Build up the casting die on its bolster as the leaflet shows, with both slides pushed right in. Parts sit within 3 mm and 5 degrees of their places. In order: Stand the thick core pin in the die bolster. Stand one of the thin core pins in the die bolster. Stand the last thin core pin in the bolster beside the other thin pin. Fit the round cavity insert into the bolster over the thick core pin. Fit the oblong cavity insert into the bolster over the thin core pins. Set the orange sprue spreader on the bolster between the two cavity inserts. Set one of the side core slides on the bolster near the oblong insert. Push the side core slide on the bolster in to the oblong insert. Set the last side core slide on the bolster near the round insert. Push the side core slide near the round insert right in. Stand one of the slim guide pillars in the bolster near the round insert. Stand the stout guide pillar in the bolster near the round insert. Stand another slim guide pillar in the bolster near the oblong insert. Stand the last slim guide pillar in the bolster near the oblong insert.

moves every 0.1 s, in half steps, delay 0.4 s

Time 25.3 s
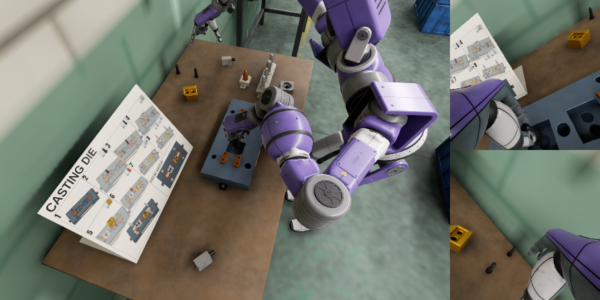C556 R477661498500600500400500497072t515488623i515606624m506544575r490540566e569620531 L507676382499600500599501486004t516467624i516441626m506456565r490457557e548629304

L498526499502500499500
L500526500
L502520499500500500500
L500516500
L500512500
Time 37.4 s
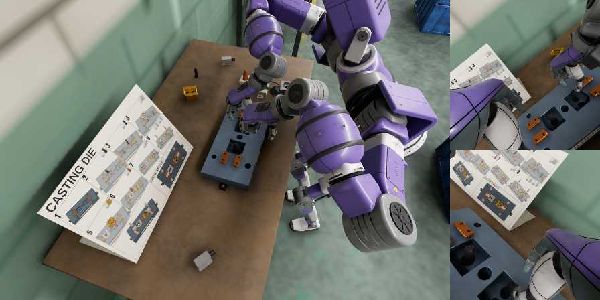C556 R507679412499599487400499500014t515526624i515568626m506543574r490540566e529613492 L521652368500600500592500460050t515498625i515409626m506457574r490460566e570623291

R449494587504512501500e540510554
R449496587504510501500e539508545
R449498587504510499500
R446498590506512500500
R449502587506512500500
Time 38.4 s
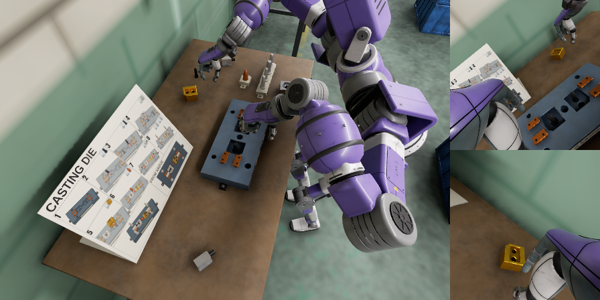C556 R479675460499600495402500521014t515526624i515568626m506543574r490540566e549618519 L521652369500600500592500460050t515498625i515409626m506457574r490460566e570623291

R458514571504510499500e501506502
R474520546504506499500e496506499
R487516523e496508499
R493508508502502501500
hold
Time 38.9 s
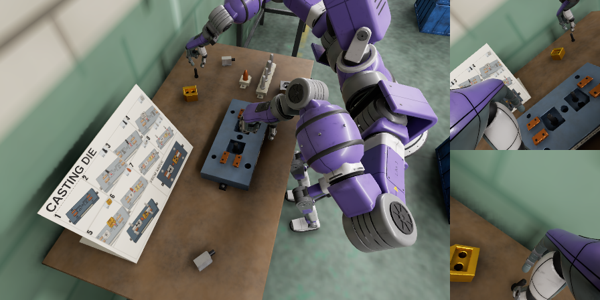C556 R466678483500600498405500530014t515526624i515568626m506543574r490540566e551620521 L521652369500600499592500460050t515498625i515409626m506457574r490460566e570623291

hold
hold
R501514498
R501526498
R502532499
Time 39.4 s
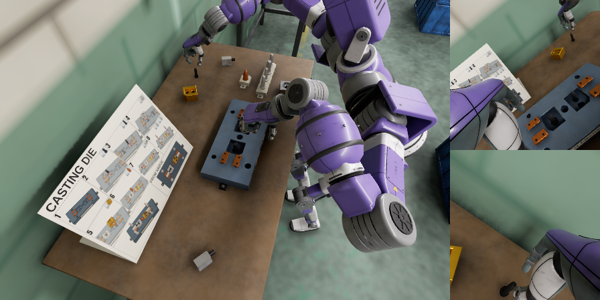C556 R464680486500600500405500532015t515526624i515568626m506543574r490540566e550621521 L521652369500600499592500460050t515498625i515409626m506457574r490460566e570623291

R502532501t500502500i500496500
R500526500t500503499i500495499m500500499r500500499
R500518500t500505499i501494499m500500497r500500497
R500508500t500504500i501496500m500501500r500500501
R500504500t500502501i500497501m500500501r500500501
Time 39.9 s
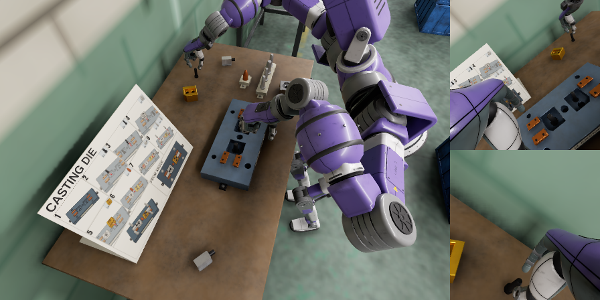C556 R465686486500600500405500532014t515527624i515567626m506543574r490540566e549623521 L521652369500600499592500460050t515498625i515409626m506457574r490460566e570623291

R500502500502500501500t500502501i500497501
Rt500503500i500495500
Rt500505500i501493500
Rt500505500i501493500
Rt500502499i501496498
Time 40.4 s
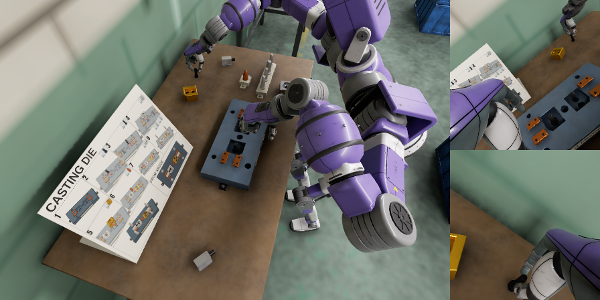C556 R464688486500600500405500532006t515531624i516561626m506543574r490540566e549624520 L521652369500600499592500460050t515498625i515409626m506457574r490460566e570623291

Rt500505498i501493497m500500498r500500498
Rm500500497r500500497
Rt501509498i501493498m500500497r500500497
R501496498t501508498m500500497r500500497
R508482488500496500500
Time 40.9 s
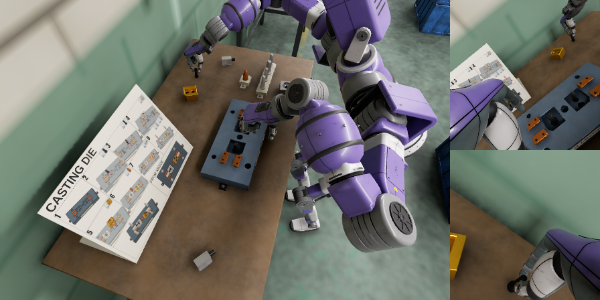C556 R464689486500600501405500532002t515533625i516556626m506543574r490540565e549624520 L521652369500600499592500460050t515498625i515409626m506457574r490460566e570623291

R517466472498492499500i501492497m500500497r500501497
R534460448498484499500e510476503
R549460427500478500500
R555460414500474500500i501492498m500501498r500501499
R556462410501472498500
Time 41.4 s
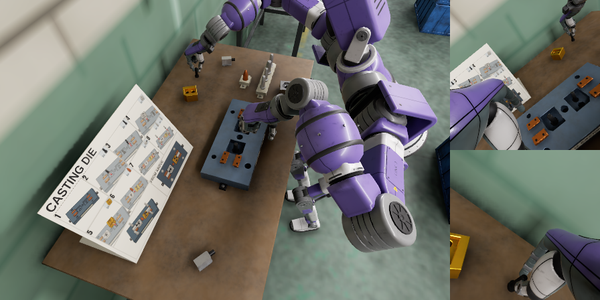C556 R466685483500600500404500529001t515534624i516557626m507543569r490540561e550623521 L521652369500600499592500460050t515498625i515409626m506457574r490460566e570623291

R558466411501472498500
R557468413499472498500e490476485
R558468409499472498500e485470479
R558472409499472498500e481472473
R559476407501472498500e476472470
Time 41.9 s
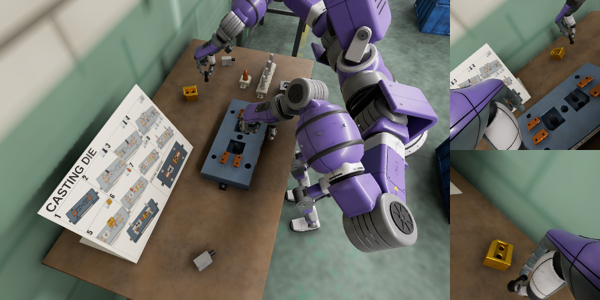C556 R481675460500600501400500506002t515534624i516557626m507545566r490542559e550618520 L521652369500600499592500460050t515498625i515409626m506457574r490460566e570623291

R559478407501472498500e472472462
R559482407499472498500e469476457
R559486407498470499500e470474454
R560492405498470499500
R559500407501472498500
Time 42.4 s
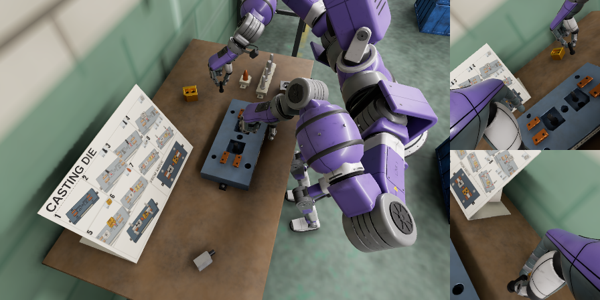C556 R497667435500600501402501479002t515534624i516557626m507545566r490542559e544610512 L521652369500600499592500460050t515498625i515409626m506457574r490460566e570623291

R554520416501474498500
R547538426498476499500e463504441
R531548451498484499500
R515548477
R504530495
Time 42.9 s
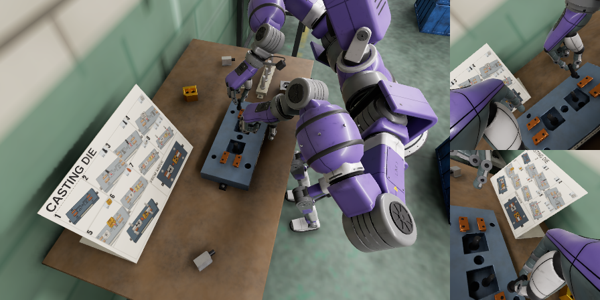C556 R513667410501600502411502454002t515534624i516557626m507545566r490542559e534605496 L521652369500600499592500460050t515498625i515409626m506457574r490460566e570623291

hold
hold
R500500500
hold
R500506500
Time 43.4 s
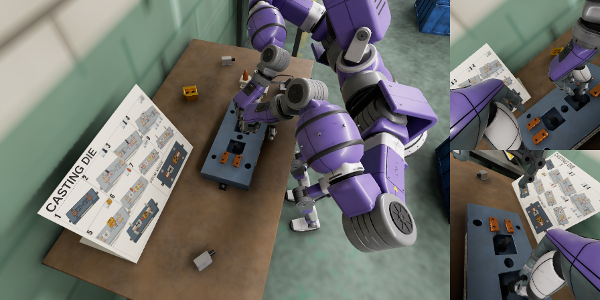C556 R517676403501600501415501448002t515534624i516557626m507545566r490542559e529609489 L521652369500600499592500460050t515498625i515409626m506457574r490460566e570623291

R499512498498500501500
R499520498
R500526500
R500524500
R500520500
R500516500
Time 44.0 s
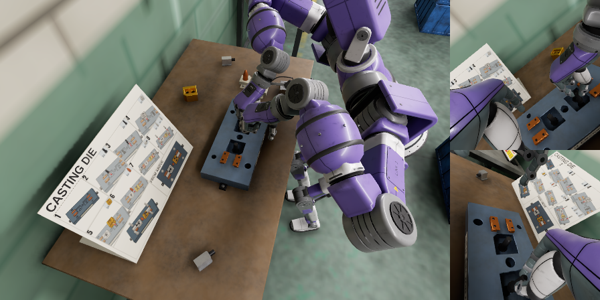C556 R517679403501600500415500448002t515534624i516557626m507545566r490542559e528611489 L521652369500600499592500460050t515498625i515409626m506457574r490460566e570623291

R502514501e498500499
R500512500e498500499
R500510500
hold
hold
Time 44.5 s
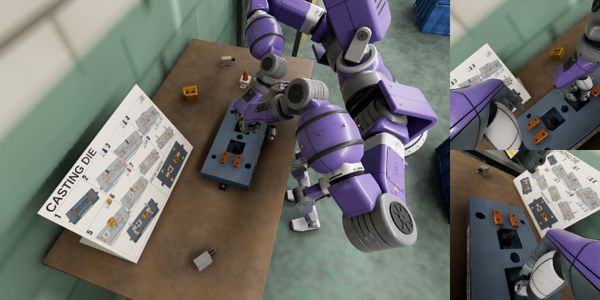C556 R517684403501600500415500448002t515534624i516557626m507545566r490542559e527614488 L521652369500600499592500460050t515498625i515409626m506457574r490460566e570623291

hold
Rt501503499i501496499
Rt500499500i500499500
Ri500501500
Rt500499500i500502500
Rt500498500i500503500
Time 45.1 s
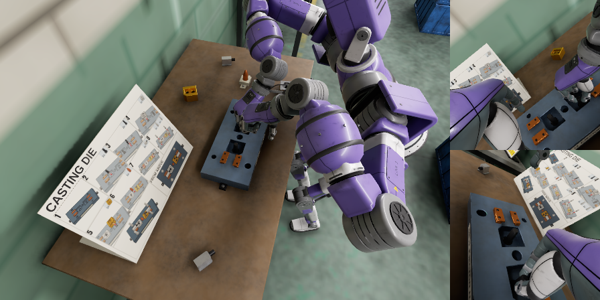C556 R517686403501600500415500448002t515534624i516557626m507545566r490542559e526615488 L521652369500600499592500460050t515498625i515409626m506457574r490460566e570623291

Rt500497500i499503500
Rt500492500i499510499m500500502r500499503
Rt500494500m500501503r500499505
Rt500498500m500501504r500499505
Ri500502500m500500502r500499504
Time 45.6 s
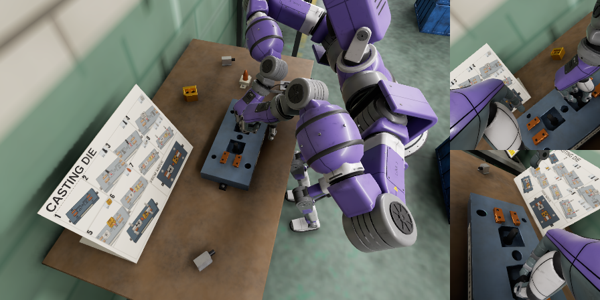C556 R517686403501600500415500448007t515531625i516559626m507545566r490542559e526615488 L521652369500600499592500460050t515498625i515409626m506457574r490460566e570623291

R498490501m500500502
R494472505m500500502
R482458518500504500500t500495500i500505500
R460454536500510500500t500489500i500510500
R443454550500516500500t500484500i500515500m499499501
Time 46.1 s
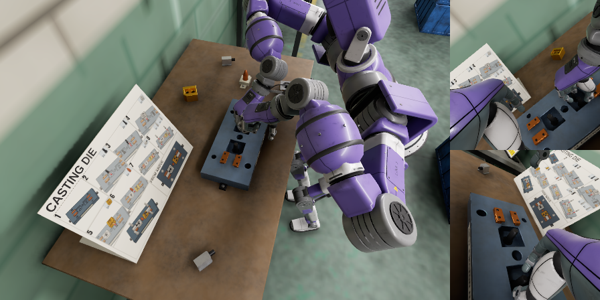C556 R517685403501600500415500448015t515526625i515568625m507545570r490540565e527614488 L521652369500600499592500460050t515498625i515409626m506457574r490460566e570623291

R437456556502516501500t500482500i500517500m500498502e532480545
R434458560502518501500t500486500i500513500e532484541
R434460560500518500500e530490538
R435462558500516500500
R432462559499518502500
